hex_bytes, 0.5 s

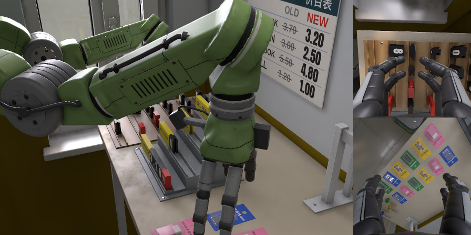R 68 378 454, 0 100 0, 39 0 92, 126, tips 18 -74 147, 18 74 147, -18 74 147, -18 -74 147. L -101 519 1139, -10 96 27, 94 0 35, 29, tips 19 23 147, 18 -22 147, -18 -22 146, -18 22 146. Base. Camera 1429, -1 46 89, 100 2 0

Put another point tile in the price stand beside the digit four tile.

8008008008008008000008008008008008008008008008008008008007C27F68D2800800800E2B8007BD7E68008527E68008427ED8007B87ED800800800
